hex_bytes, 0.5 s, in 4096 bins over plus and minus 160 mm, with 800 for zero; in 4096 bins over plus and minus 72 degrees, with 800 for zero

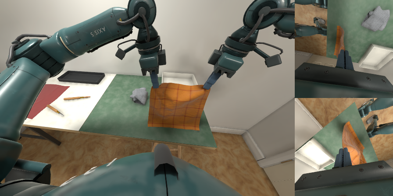R 225 220 296, -14 99 5, -47 -2 -88, 2. L 31 218 299, 21 98 -2, 12 -1 99, 2. Base. Camera 1176, 0 70 72, 100 0 0

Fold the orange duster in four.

968A2C4A07D27A05E9FFF714660504800800800FF7800800800
